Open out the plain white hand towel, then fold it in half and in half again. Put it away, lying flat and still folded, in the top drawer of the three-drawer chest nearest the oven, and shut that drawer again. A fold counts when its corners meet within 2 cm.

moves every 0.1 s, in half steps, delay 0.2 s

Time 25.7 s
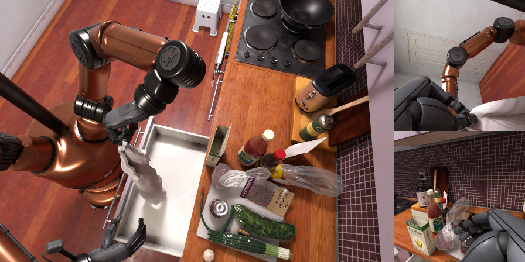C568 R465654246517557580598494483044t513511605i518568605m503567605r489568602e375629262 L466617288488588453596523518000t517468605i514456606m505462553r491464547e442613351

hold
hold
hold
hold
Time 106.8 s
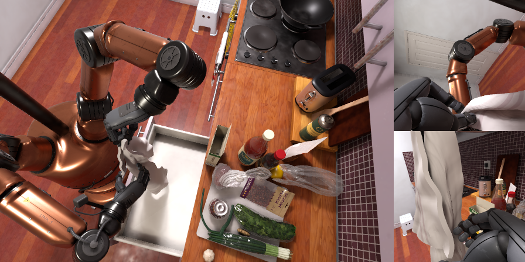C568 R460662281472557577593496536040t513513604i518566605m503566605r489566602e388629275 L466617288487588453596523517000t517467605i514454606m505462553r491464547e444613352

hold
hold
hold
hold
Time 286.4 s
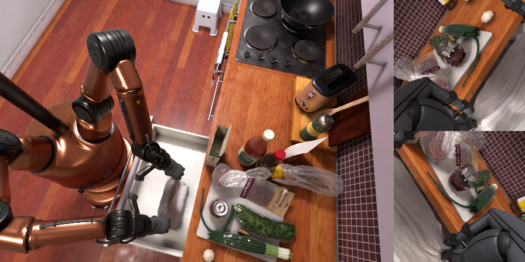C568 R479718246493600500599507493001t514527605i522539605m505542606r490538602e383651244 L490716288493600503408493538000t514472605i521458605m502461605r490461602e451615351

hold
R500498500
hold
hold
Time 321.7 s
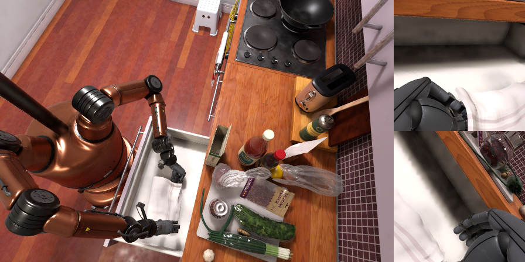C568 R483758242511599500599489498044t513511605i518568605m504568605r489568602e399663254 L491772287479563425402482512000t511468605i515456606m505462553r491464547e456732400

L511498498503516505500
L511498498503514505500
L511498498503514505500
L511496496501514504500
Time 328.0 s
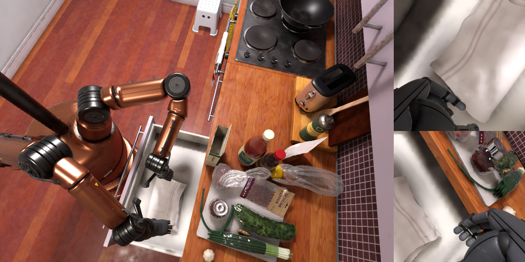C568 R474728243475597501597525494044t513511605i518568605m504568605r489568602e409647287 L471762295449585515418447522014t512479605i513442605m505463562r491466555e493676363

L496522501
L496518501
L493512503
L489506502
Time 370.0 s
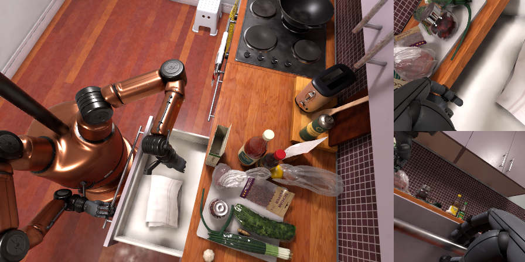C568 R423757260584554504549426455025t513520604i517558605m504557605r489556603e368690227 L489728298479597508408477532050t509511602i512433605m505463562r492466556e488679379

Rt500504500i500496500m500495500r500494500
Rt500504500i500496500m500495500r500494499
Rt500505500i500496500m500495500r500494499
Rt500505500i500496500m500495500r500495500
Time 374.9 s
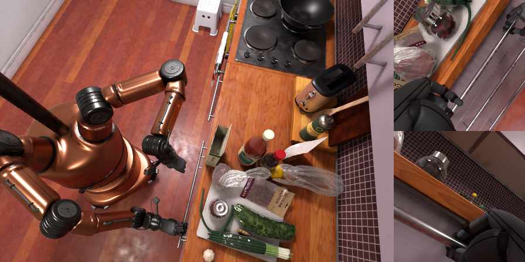C568 R503758242585553497548421462000t511534603i517538603m504536603r490540600e400699249 L489728298479597508408477532050t509511602i512433605m505463562r492466556e488679379

Rt501498499i500504500m500504500r500505500
Rt502495499i501514501m500514501r500510500
Rt503485499i501519502m500522502r500519502
Rt504482499i500520502
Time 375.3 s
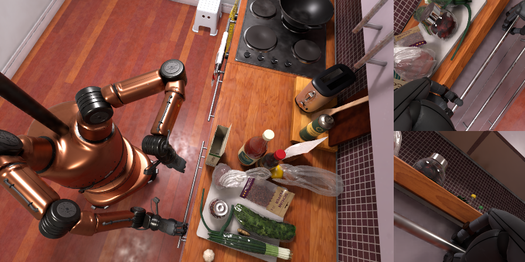C568 R503756242585552497547420462000t509525604i517539603m503538603r490542600e400698249 L489728298479597508408477532050t509511602i512433605m505463562r492466556e488679379

Rt502488500i500514501m500515501r500511501
Rt500499501m500510501r500507500
Rt499504501i500504500m500510501
Ri500504500m500510501r500503500
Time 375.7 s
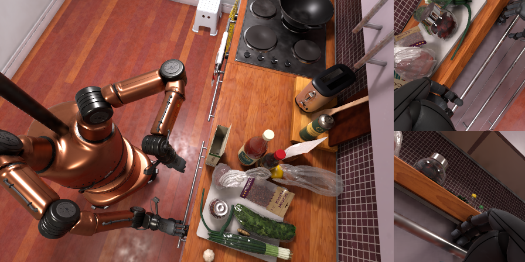C568 R502757242585553497548421462036t513510604i518560605m503557604r490560602e399698249 L489728298479597508408477532050t509511602i512433605m505463562r492466556e488679379

Ri500504501m500510501
Rt500501500m500510501
Ri499504501m500510501
Rm500510501
Rm501510501
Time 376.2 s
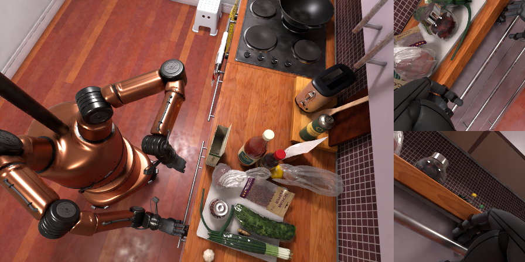C568 R502757242585553497548421462036t512514605i518563605m503562605r489565602e399698249 L489728298479597508408477532050t509511602i512433605m505463562r492466556e488679379

R488486497m501510501
R464472498i500504500m501510501
R445462500i501500500
R436462504i501498500m500501500
R436464504m499494500
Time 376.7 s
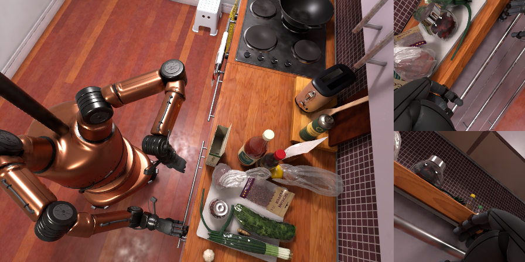C568 R499754242585552497547421462041t512514604i517567606m504569606r489565602e397694246 L489728298479597508408477532050t509511602i512433605m505463562r492466556e488679379

R438466502m499493500e470444479
R438464502m500495499e468446480
R439462505
R452472503
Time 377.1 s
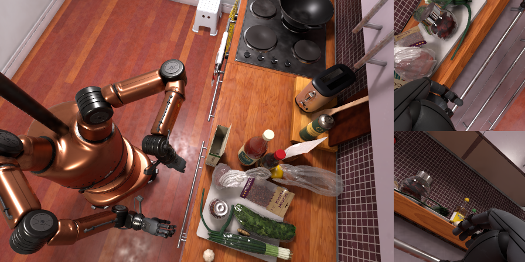C568 R485746242585553497548421462040t512514604i518565606m503567606r489565602e390682240 L489728298479597508408477532050t509511602i512433605m505463562r492466556e488679379

R477488501
R496498499
hold
hold
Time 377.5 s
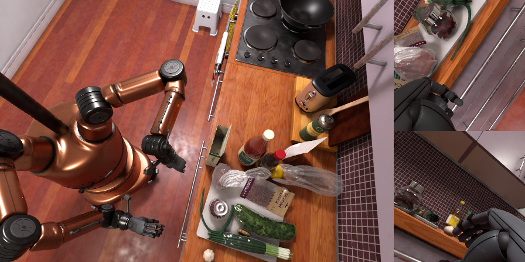C568 R475741243585553497548421462038t512514604i518565606m504565605r489565602e384674237 L489728298479597508408477532050t509511602i512433605m505463562r492466556e488679379

hold
hold
hold
hold
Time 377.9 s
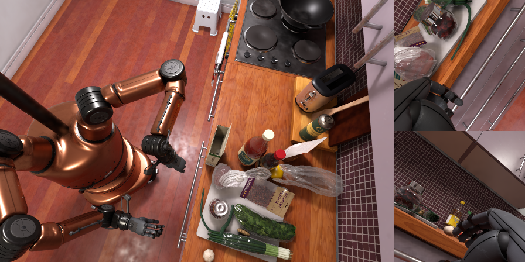C568 R475741243585553497548421462038t512514604i518565606m504565605r489565602e384674237 L489728298479597508408477532050t509511602i512433605m505463562r492466556e488679379

hold
hold
hold
hold
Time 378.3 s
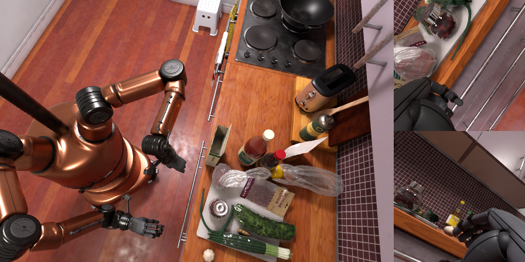C568 R475741243585553497548421462038t512514604i518565606m504565605r489565602e384674237 L489728298479597508408477532050t509511602i512433605m505463562r492466556e488679379

done
